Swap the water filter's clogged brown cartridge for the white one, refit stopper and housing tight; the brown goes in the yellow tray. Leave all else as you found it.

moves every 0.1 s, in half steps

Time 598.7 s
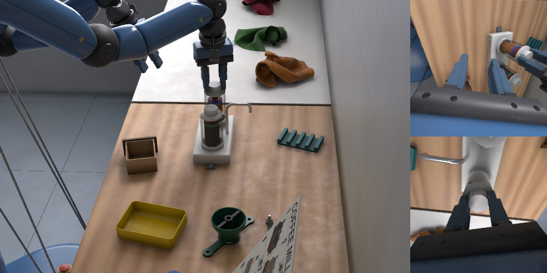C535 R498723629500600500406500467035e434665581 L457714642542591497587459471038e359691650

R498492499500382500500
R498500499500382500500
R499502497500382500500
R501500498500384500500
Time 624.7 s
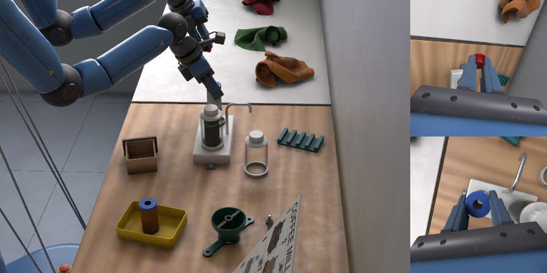C535 R499727629543589515534500406038e413682569 L493713669542591506591459491014e395687654

hold
hold
hold
R499512497
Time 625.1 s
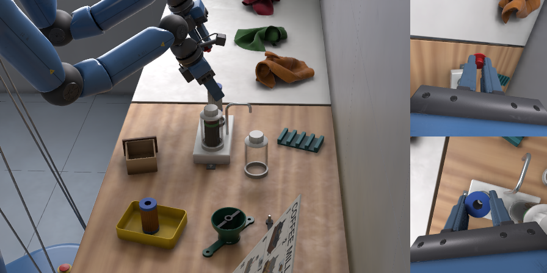C535 R499728629543589516534500406038e413682569 L493713669542591506591459491014e395687654

R499526497
R499530497
R499530497
R499526497
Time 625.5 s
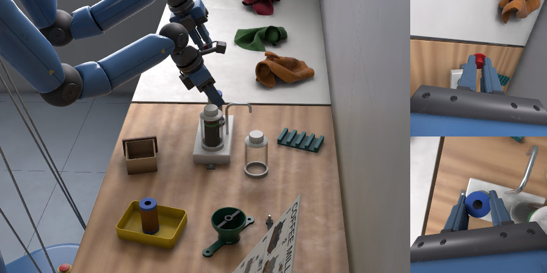C535 R499733629543589516534500406038e413682568 L493713669542591506591459491014e395687654

R498530499
R498540499
R499544497
R499542497
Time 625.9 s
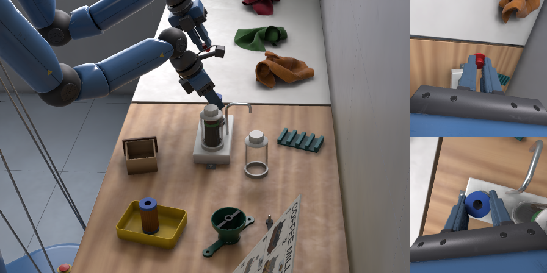C535 R499737629545588516534500406038e413682568 L493713669542591507591459491014e394687654

R499538497
R497532497
R497530497
R497524497
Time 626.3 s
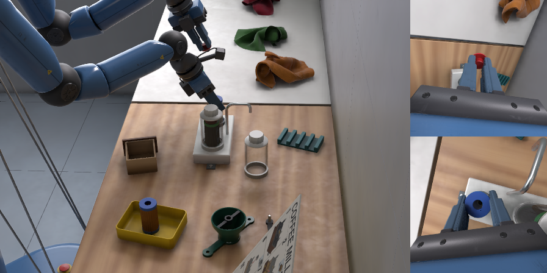C535 R500738629545588516534500406038e413682569 L492713669542591507591459491014e395687654

R497518497
R497510497
R497504497
R496502499
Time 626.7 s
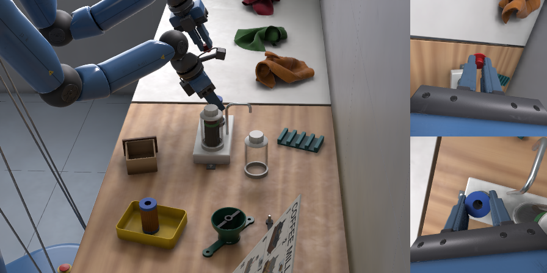C535 R500738629544588516534500406038e413682568 L493713669542591506591459491014e395687654

hold
hold
R499502497499500502520
hold
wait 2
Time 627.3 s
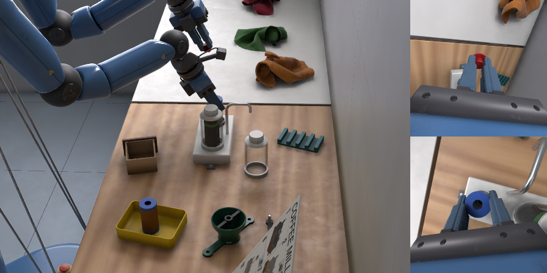C535 R499738629544589516534500406038e413682568 L493713669542591506591459491014e395687654

hold
R500498500
R499488502
R499472502
